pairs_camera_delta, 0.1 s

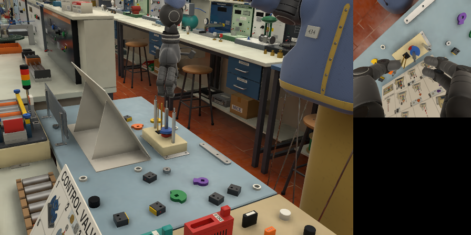R -25 -85 1198, -3 93 37, -19 35 -92, 50, tips 0 -37 160, 15 36 162, -15 35 162. Base. Camera 567, 3 -93 -37

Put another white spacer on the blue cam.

position x=+19 y=-10 z=+26 rotation rx=+0.6 ry=-10.0 rz=-4.1 grip=-1 thumb thumb_x=+0 thumb_y=+0 thumb_z=+0 index index_x=+0 index_y=-1 index_z=+0 middle middle_x=+0 middle_y=+0 middle_z=+0 | base forward=+0 left=+0 turn_left=+0.0
